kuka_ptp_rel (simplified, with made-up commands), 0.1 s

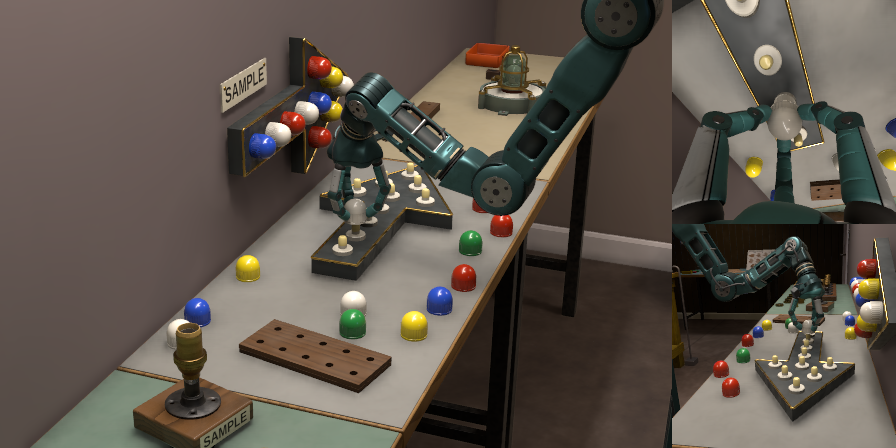R joints 5 22 102 -29 -94 -142, 520 -91 92, 0 0 -100, -60 80 0, 34, tips 0 -25 152, 23 13 152, -21 12 152. Torso joints 694. Base. Camera -32 1691 887, 29 -87 -41, -95 -31 0

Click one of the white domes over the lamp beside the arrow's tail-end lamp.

PTP_REL {A1 0.03, A2 -0.57, A3 -0.66, A4 0.03, A5 1.09, A6 0.57}
GRIP(19.6)
